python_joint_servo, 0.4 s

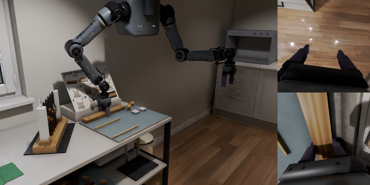R joints -28 49 -74 94 20 -39 -30, -78 -264 28, 0 0 -100, -99 -11 0, 54. L joints 22 4 8 80 2 -102 -11, 550 331 276, 0 0 -100, 0 100 0, 94. Torso joints 699. Camera 1301 -1176 698, -71 64 -30, 67 74 0
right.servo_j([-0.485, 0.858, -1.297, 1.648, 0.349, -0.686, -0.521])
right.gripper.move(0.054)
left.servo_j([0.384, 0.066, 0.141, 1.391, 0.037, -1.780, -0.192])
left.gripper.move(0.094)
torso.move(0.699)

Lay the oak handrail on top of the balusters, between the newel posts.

right.servo_j([-0.502, 0.902, -1.303, 1.726, 0.379, -0.717, -0.537])
right.gripper.move(0.042)
left.servo_j([0.383, 0.065, 0.141, 1.391, 0.037, -1.780, -0.192])
